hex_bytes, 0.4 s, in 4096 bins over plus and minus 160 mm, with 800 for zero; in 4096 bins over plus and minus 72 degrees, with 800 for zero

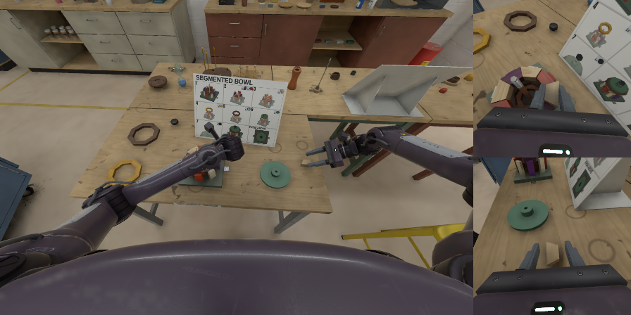R 329 597 390, -78 61 10, 13 0 99, 51. L -114 535 408, -48 70 54, 75 0 66, 26. Base. Head 0 56. Camera 642, 0 83 56, 100 0 0

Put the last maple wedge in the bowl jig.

7717FD8918018067FAE7079C7DD871800800800FFF800800800800800
